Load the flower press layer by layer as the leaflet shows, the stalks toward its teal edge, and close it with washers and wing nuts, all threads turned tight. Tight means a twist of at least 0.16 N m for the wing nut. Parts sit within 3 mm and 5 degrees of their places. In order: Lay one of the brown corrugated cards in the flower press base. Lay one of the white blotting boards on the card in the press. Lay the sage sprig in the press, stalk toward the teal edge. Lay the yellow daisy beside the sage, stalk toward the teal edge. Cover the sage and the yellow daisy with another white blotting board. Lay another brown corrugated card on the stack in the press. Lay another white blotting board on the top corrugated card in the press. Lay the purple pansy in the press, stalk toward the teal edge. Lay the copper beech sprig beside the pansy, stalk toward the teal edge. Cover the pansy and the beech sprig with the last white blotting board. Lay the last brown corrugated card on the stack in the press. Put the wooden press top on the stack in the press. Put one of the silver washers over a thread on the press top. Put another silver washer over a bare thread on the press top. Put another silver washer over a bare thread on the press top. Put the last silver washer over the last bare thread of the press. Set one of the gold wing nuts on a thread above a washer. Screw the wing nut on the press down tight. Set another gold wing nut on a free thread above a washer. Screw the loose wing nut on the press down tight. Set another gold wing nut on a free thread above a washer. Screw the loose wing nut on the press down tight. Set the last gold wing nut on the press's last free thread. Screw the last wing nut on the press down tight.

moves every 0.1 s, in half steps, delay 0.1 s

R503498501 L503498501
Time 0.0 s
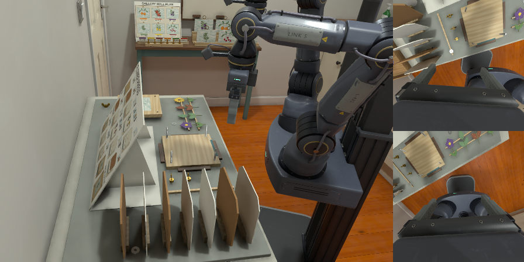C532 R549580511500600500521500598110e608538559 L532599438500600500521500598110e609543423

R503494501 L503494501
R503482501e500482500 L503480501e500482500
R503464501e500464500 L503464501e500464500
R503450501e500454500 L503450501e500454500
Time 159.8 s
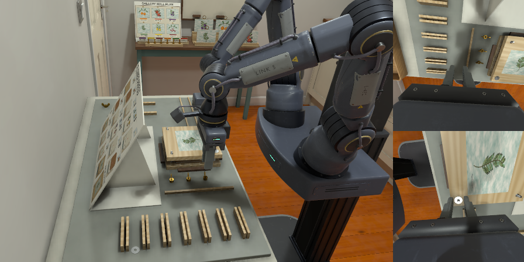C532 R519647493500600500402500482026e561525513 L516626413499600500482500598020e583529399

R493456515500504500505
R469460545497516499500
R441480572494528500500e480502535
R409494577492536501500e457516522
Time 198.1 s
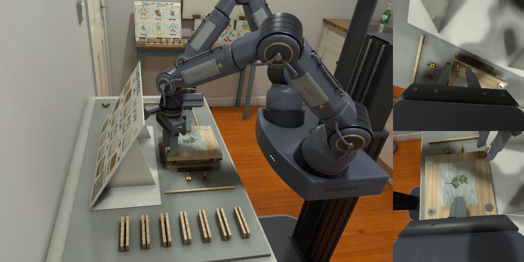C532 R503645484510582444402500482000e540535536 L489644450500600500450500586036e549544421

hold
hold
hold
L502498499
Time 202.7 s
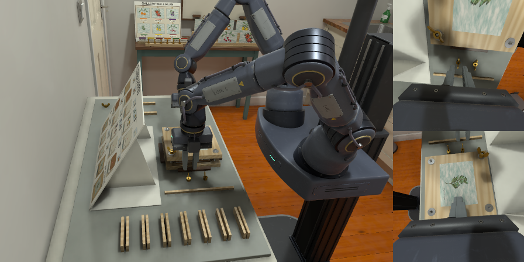C532 R503645483510582444402500482000e540535537 L505648435500600500598500520018e558546397

hold
hold
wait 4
L502508499
L503520501500502500500
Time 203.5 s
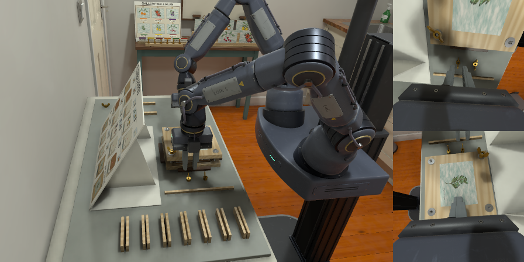C532 R503645483510582444402500482000e540535537 L505648435500600500598500520018e558546397

L503532501
L500536500
L500530500
L503522501
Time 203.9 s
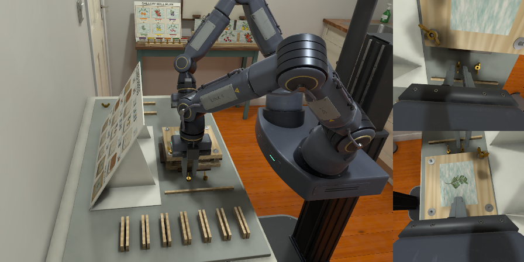C532 R503645483510582444402500482000e540535537 L505655435500600500598499519018e555548397

L503512501
L502506499
hold
hold
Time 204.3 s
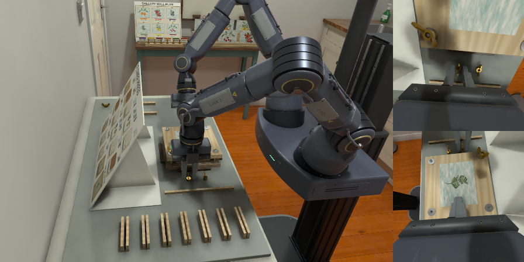C532 R503645483510582444402500482000e540535537 L505657435500600500598500519018e554550397

L501498502498500501482
hold
hold
hold
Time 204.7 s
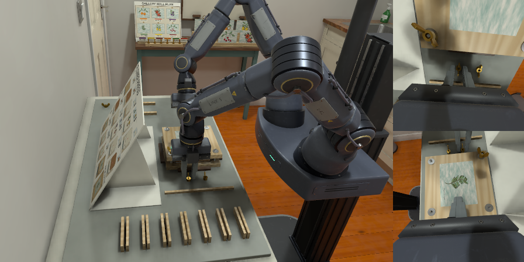C532 R503645483510582444402500482000e540535537 L505657435500600499598500519018e553550398

hold
hold
hold
hold
L503482501e507498491
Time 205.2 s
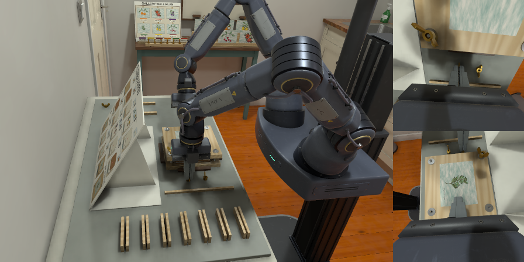C532 R503645483510582444402500482000e540535537 L505657435500600499598500519002e553550398

L504462501
R502502499 L511436507
L519418519
R502504499 L531416534
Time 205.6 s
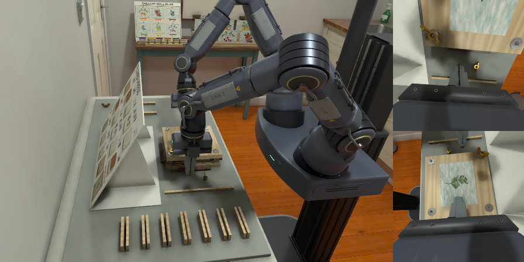C532 R503645483510582444402500482000e540535537 L505650435500600499598500519002e557547397

R502506499 L545422548
L559450564502500499500
L569478573
L568494571
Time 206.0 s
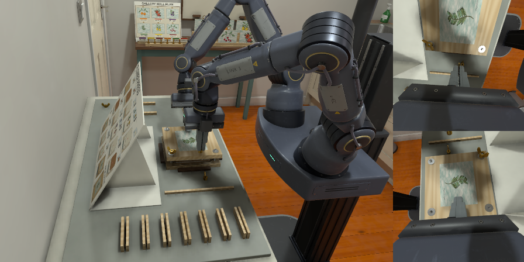C532 R503645483510582444402500482000e540535537 L514635445500600500598500519002e566538400

L558498560
L534500535500500500500
hold
hold
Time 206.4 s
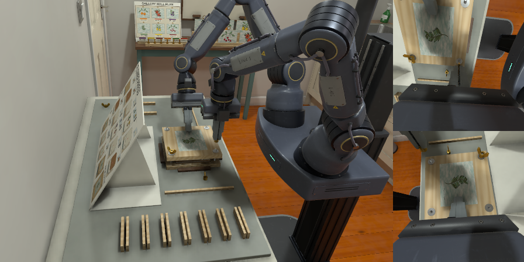C532 R503645483510582444402500482000e540535537 L525634457500600500598500519002e567534405

hold
hold
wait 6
L503506501
L503514501
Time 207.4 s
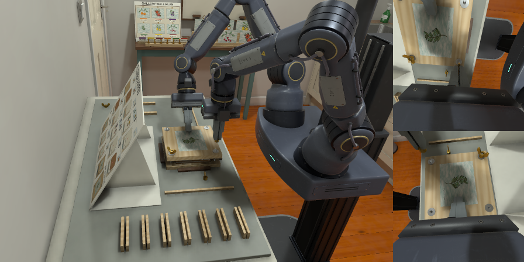C532 R503645483510582444402500482000e540535537 L525634457500600500598500519002e567534405

L503522501
L502526499
L502524499
L502518499
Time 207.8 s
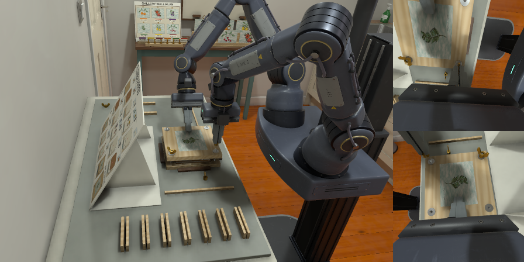C532 R503645483510582444402500482000e540535537 L525638457500600500598500519002e565536406

L503512501
L503508501
L502506499
L502504499
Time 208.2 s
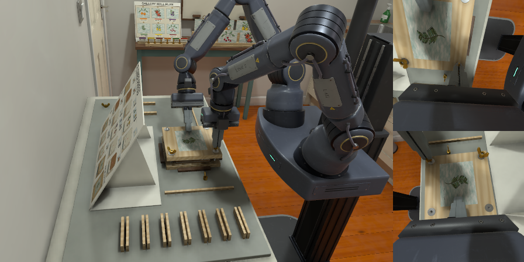C532 R503645483510582444402500482000e540535537 L526642457500600500598500519002e563537406

hold
hold
L503500501500540500500
L503500501500578500500
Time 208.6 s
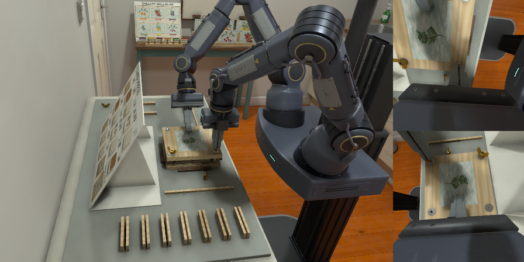C532 R503645483511582444402500482000e540535537 L525643457500600500598500519002e563537407

L502500499500594500500e485524471
L502500499500596500500
L502500499500596500500
L503500501500596500500
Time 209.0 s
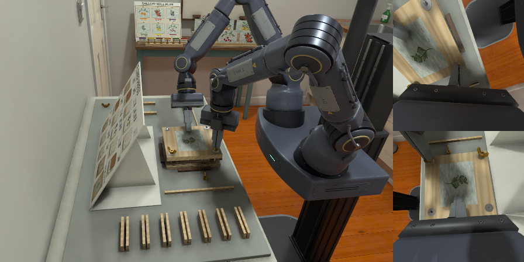C532 R503645483511582444402500482000e540535537 L525643457500600500591500459002e560541402

L503498501500596500500
L502498499500592500534
L502498499500558500500
L502498499500522500500
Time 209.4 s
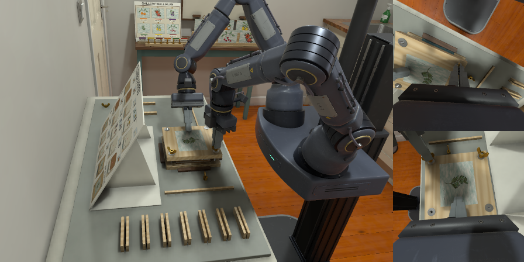C532 R503645483511582444402500482000e540535537 L525643457500600500544500410002e558545398

hold
hold
L501500502
hold
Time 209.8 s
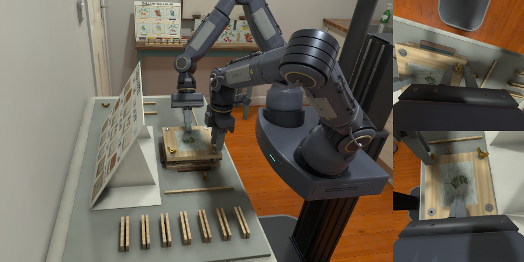C532 R503645483510582444402500482000e540535537 L526642457500600500535500406035e558546397

hold
L506500498
L521508495500490500500
L540516492500480500500
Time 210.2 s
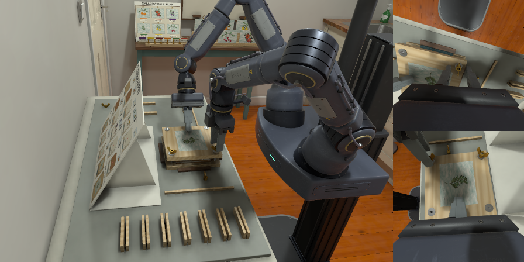C532 R503645483510582444402500482000e540535537 L526643457500600500536500407036e558546397

L543514489500476500500
L533504484500476500500
L518500474500476500500
L505500466500476500500
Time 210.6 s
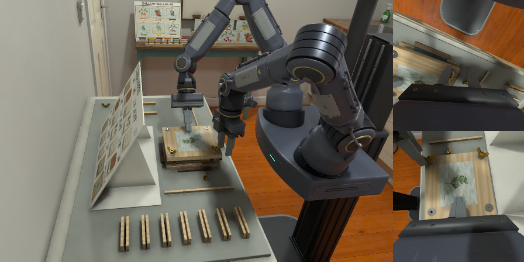C532 R503645483510582444402500482000e540535537 L533645455499600500550500413036e561543397

L487500464500474500500
L473498467499474498500
L463498479499474498500
L461498497500474500500e482514502
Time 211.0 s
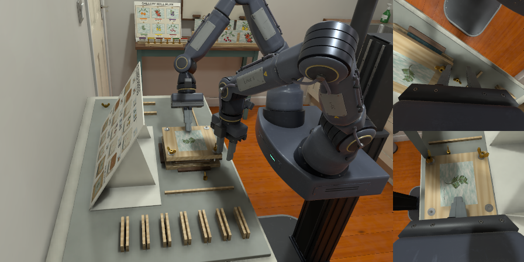C532 R503645483510582444402500482000e540535537 L531645449500600500564500424036e565542394

L468498518499474503500
L480498535499476503500
L497498546500476500500
L516500550500476500500
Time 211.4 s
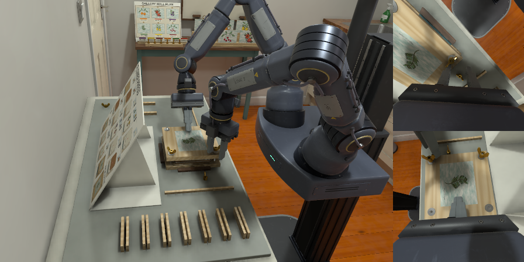C532 R503645483510582444402500482000e540535537 L525645451500600500577500437036e561543397

L532500548500476500500
L542498540500476500500
L543498519500476500500
L541500502500476500500
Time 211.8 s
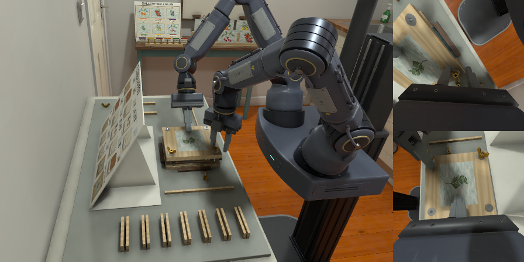C532 R503645483510582444402500482000e540535537 L529645460500600500587500451036e559541403

L534500482500476500500
L522498467502474499500
L504498456502474499500
L488498453500476500500
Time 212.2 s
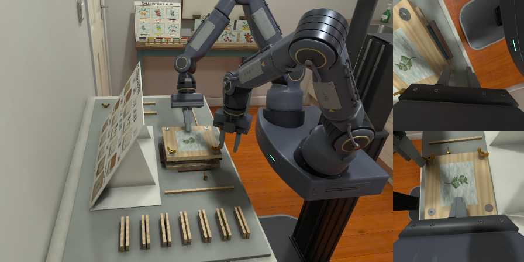C532 R503645483510582444402500482000e540536537 L536645459500600500594500465036e564538403

L476498462498476501500
L469498477498476501500
L465500498500474500500
L466500518500474500500
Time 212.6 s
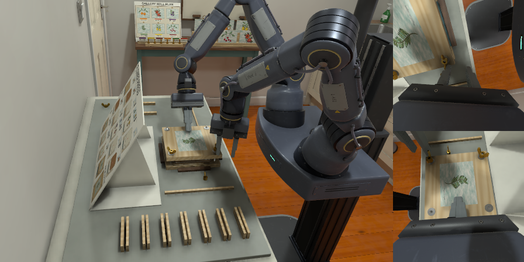C532 R503645483510582444402500482000e540536537 L532645450500600500599500485036e566537400

L475498537499476503500
L484498550499476503500
L499498556501476502500
L511498555502476499500
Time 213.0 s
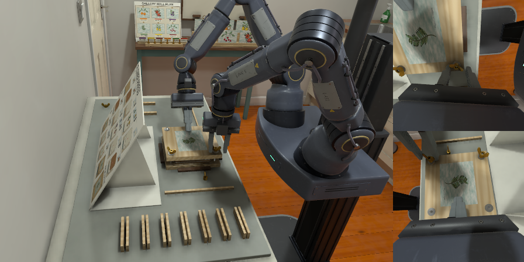C532 R503645483510582444402500482000e540535537 L527645455500600499600500501036e561539405

L527500539500476500500e494496524
L535500521500476500500
L539500501500476500500
L536498481500476500500
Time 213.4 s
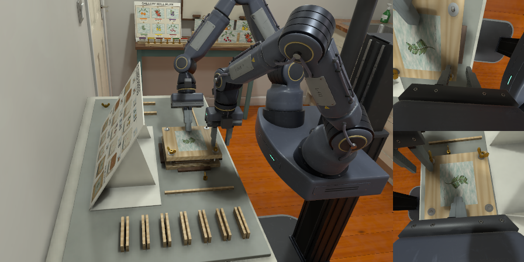C532 R503645483510582444402500482000e540535537 L530645465500600500598500521036e560538411

L527498463500476500500
L517498453500474500500
L503500454500474500500
L487500462500474500500
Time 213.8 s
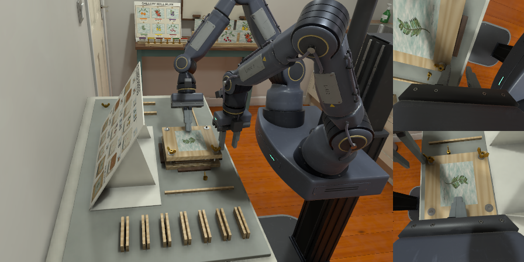C532 R503645483510582444402500482000e540536537 L536645459500600500592500538036e565534409

L469500479500476500500
L461498497500476500500
L458498519500476500500
L460498536500474500500
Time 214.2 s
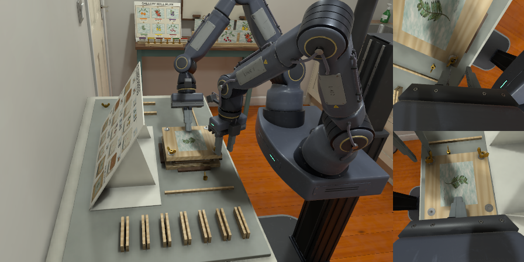C532 R503645483510582444402500482000e540536537 L531645454500600500584500554036e566535407

L469498545500476500500
L483498548501476502500
L503500544500476500500
L517500536500476500500
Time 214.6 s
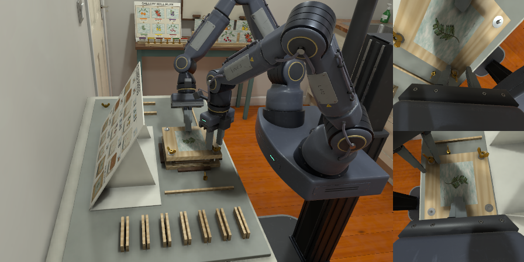C532 R502645483510582444402500482000e540535537 L524645463500600500572500569036e560537414

L533500520500476500500
L543498502501476502500
L543498483500476500500
L538498469500476500500
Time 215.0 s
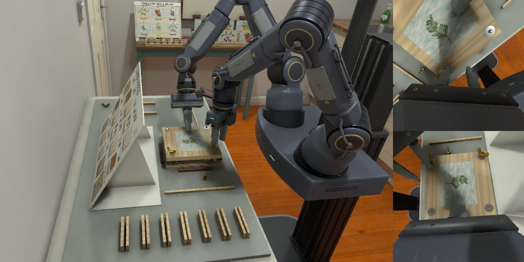C532 R502645483510582444402500482000e540535537 L529645467500600500559500581036e561534418

L525500463500476500500
L507500461500474500500
L486500467499474498500
L470498475499476498500
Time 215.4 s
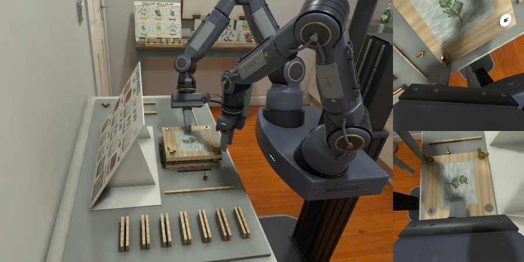C532 R502645483510582444402500482000e540536537 L534645461499600501544500590035e567531415

L456498490500476500500
L450498507499476503500
L457500524498476501500
L468498530500478500500
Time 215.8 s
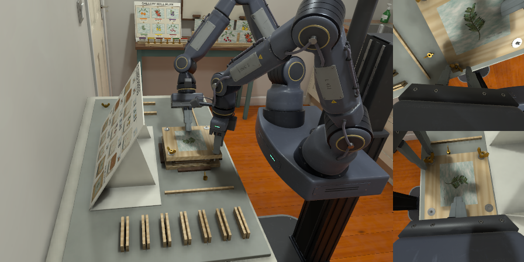C532 R502645483510582444402500482000e540536537 L526645458500600500527500596036e564533416

L485498522501486502500
Le494504500
hold
hold
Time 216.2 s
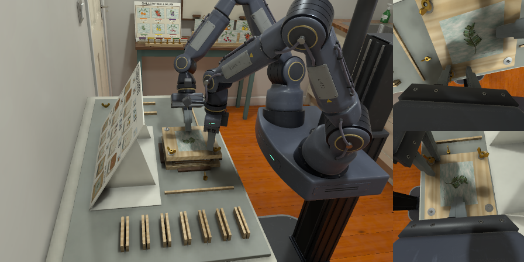C532 R502645483510582444402500482000e540535537 L521645462500600499516501599036e561535419

L507496489
L511492477
L518490474
L526492482500500500464
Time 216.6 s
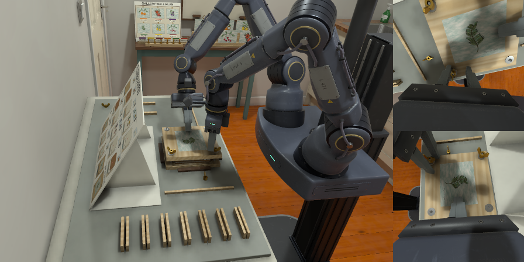C532 R502645483510582444402500482000e540535537 L522644460499600500516500599036e562534417

L518496491
hold
L502498499
L502498499
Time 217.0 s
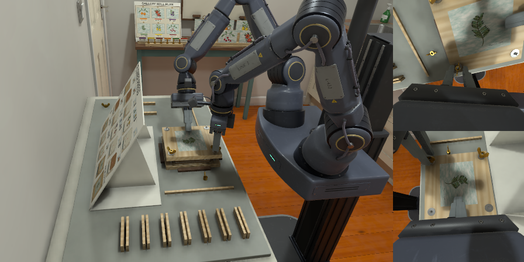C532 R502645483510582444402500482000e540535537 L525644457499600500516500599013e565532415

hold
L503498501500508500500
L503498501500540500500
L503498501500574500500
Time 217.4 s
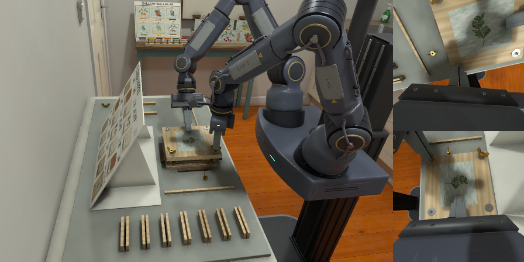C532 R502645483510582444402500482000e540535537 L525644457500600500518501598002e565532415

L503498501500588500500
L503498501500586500500
L503498503500572500500
L503498503500558500500
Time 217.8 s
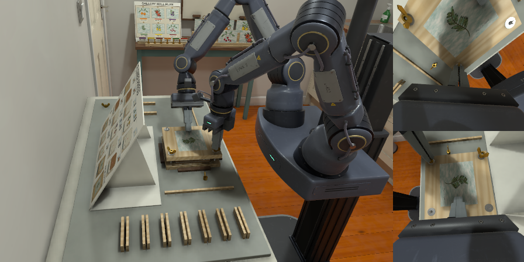C532 R502645483510582444402500482000e540535537 L525644457499600500567501574002e564534411

L503498503500546500500
L503498501500540500500
L503498501499538498500
L503498501499536498500
